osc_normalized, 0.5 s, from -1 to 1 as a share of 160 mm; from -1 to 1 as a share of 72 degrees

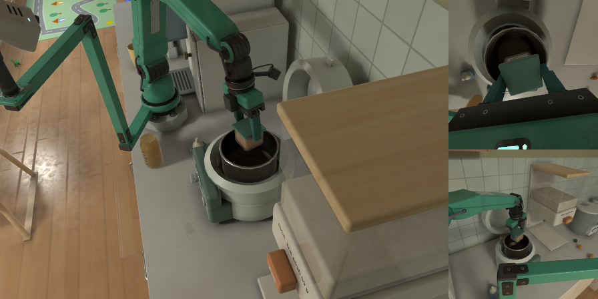R 376 -283 254, 14 -11 -98, 69 -70 17, 64. Camera 521 -970 909, -21 66 -72, 97 23 -6

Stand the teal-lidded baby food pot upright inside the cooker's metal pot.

[-0.004, -0.003, -0.297, 0.000, 0.000, 0.000, -0.12]
